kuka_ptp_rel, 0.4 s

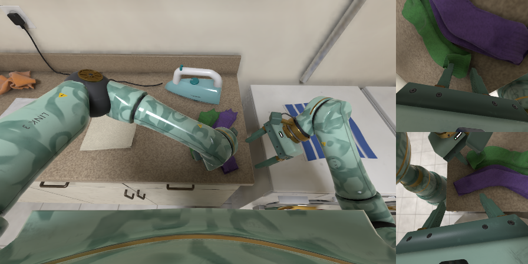R joints 7 29 -7 123 119 -134 -12, 317 -181 996, -9 57 -82, 99 16 1, 80. L joints 79 0 -113 104 87 -105 80, 343 -15 933, 33 15 -93, -85 -38 -37, 39. Torso joints 437. Base. Head 0 58. Camera 105 0 1459, 53 0 -85, 0 -100 0

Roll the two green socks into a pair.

L: PTP_REL {A1 -0.74, A2 -0.03, A3 -0.50, A4 -0.77, A5 -1.19, A6 0.46, A7 -0.21}
